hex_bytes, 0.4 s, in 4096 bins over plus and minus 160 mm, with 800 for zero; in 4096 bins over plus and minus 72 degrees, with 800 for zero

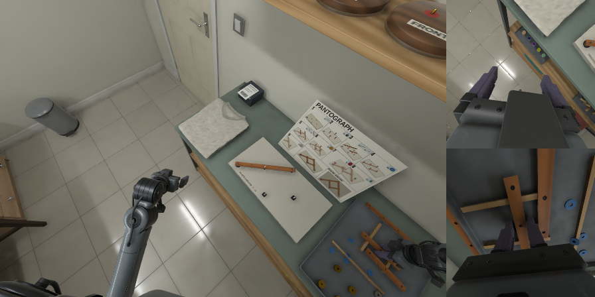R 678 833 -85, 0 100 0, -77 0 -64, 30. L -207 701 201, 9 88 46, 98 2 -22, 94. Base. Camera 864, 0 90 43, 100 0 0

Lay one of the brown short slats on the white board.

800800800800800800FEE800800800800800800000800800800
